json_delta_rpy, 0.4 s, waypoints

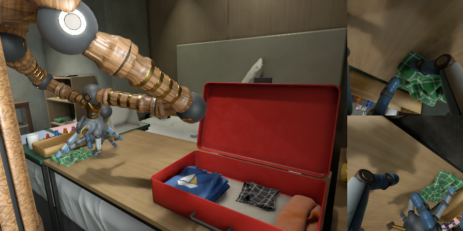R 316 157 127, 6 33 -94, 17 93 34, 40, tips 0 -30 179, 146 0 157, 0 30 179, -146 0 158. L 443 387 28, -5 51 -86, -20 -85 -49, 36, tips 0 26 177, 140 0 163, 0 -30 178, -146 0 157. Base. Camera -184 -768 502, 75 63 -23, 64 -77 -4

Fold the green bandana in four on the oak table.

{"right": {"position": {"x": 0.2, "y": 0.1, "z": -0.1}, "grip": 0.20, "thumb": {"thumb_x": 0.0, "thumb_y": 0.7, "thumb_z": 0.0}, "index": {"index_x": -0.2, "index_y": 0.0, "index_z": 0.0}, "middle": {"middle_x": 0.0, "middle_y": 0.1, "middle_z": 0.0}, "ring": {"ring_x": 0.3, "ring_y": 0.0, "ring_z": 0.0}}, "left": {"position": {"x": 22.1, "y": -7.7, "z": -4.0}, "rotation": {"roll": 0.3, "pitch": -0.3, "yaw": 0.0}, "grip": 0.23, "thumb": {"thumb_x": 0.0, "thumb_y": 8.0, "thumb_z": 3.9}, "index": {"index_x": 5.6, "index_y": 0.0, "index_z": -5.7}, "middle": {"middle_x": 0.0, "middle_y": -0.3, "middle_z": 0.1}, "ring": {"ring_x": 0.2, "ring_y": 0.0, "ring_z": 0.6}}}
